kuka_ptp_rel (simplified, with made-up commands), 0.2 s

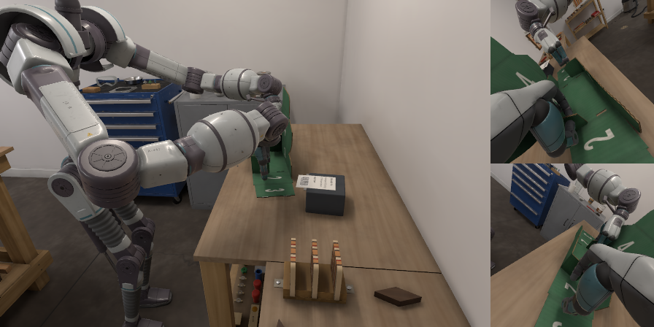R joints 59 45 -56 94 91 -69 -55, 641 -157 50, 3 1 -100, 0 100 1, 26, tips 22 25 154, 24 88 156, 8 54 88. L joints 62 36 -58 86 85 -67 -55, 703 96 39, 9 0 -100, -3 100 0, 0, tips 24 -47 132, 29 -66 134, 9 -57 76. Torso joints 553. Base. Camera 584 -1106 559, -1 89 -45, 100 -2 -6

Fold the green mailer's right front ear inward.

R: PTP_REL {A1 0.83, A2 -1.17, A3 -1.91, A4 1.64, A5 -1.51, A6 0.95, A7 3.89}
R: GRIP(34.9)
R: SET_thumb({thumb_x -1.3, thumb_y -23.5, thumb_z 0.6})
R: SET_index({index_x -2.7, index_y 26.0, index_z 0.3})
R: SET_middle({middle_x 0.0, middle_y 0.1, middle_z 4.3})
L: PTP_REL {A1 0.14, A2 0.06, A3 0.05, A4 0.20, A5 -0.06, A6 -0.04, A7 0.15}
